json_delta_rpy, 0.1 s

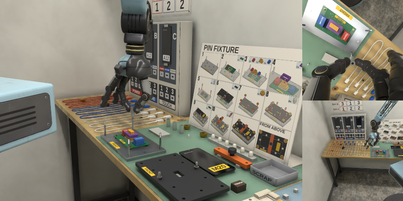R 659 74 97, 0 7 -100, -1 100 7, 9, tips 0 -17 175, 30 100 175, 0 15 177, -30 95 176. Base. Camera -135 -482 350, 83 50 -23, 52 -85 0

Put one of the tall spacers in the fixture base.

{"arm": {"position": {"x": 0.3, "y": 0.0, "z": -2.1}, "grip": 0.00}}
